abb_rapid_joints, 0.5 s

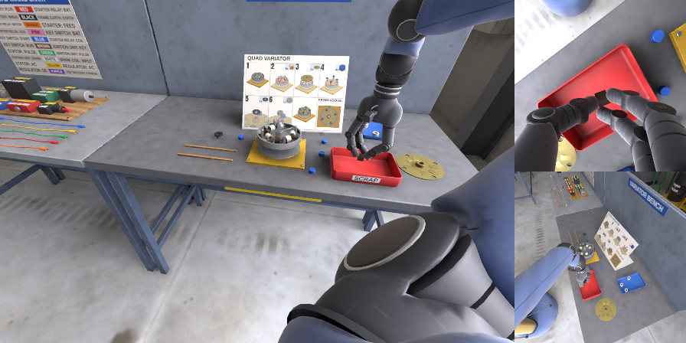R joints 30 134 -43 128 -62 26 109, 319 -706 85, 1 0 -100, 100 -3 1, 3, tips 0 -14 176, 15 18 178, -15 5 176. Torso joints 536. Base. Head -43 39. Camera 114 -66 484, 57 -53 -63, -68 -73 0
MoveAbsJ [29.8,134.2,-43.1,127.7,-61.6,25.9,108.7], vmax, fine, tool0;
g_MoveTo 3.1;
Set_thumb [0.0,-14.0,176.2];
Set_index [15.2,17.9,178.1];
Set_middle [-15.2,5.1,176.4];
Set_torso [536.4];
Set_base [0.0,0.0,0.0];
Set_head [-42.9,38.8];

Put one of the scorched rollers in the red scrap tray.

MoveAbsJ [29.6,132.6,-44.8,128.0,-60.8,23.3,109.0], vmax, fine, tool0;
g_MoveTo 0.0;
Set_thumb [0.0,-8.3,174.1];
Set_index [15.2,7.4,174.1];
Set_middle [-15.2,3.5,175.7];
